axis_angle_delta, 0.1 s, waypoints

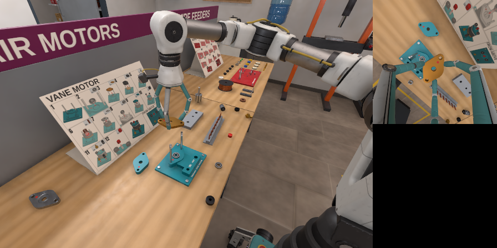R 574 38 1007, 0 0 -100, 47 -88 0, 57, tips 0 -38 199, 30 16 199, -30 16 199. Base. Camera 245 421 1377, 45 -66 -61, -81 -59 4

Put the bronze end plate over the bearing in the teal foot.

position: -2.0 1.5 0.2; rotation: -0.01 0.01 1.00 38.5; gripper: 4.2; thumb: 0.0 1.2 -0.2; index: -0.7 -0.9 -0.2; middle: 0.9 -0.9 -0.2
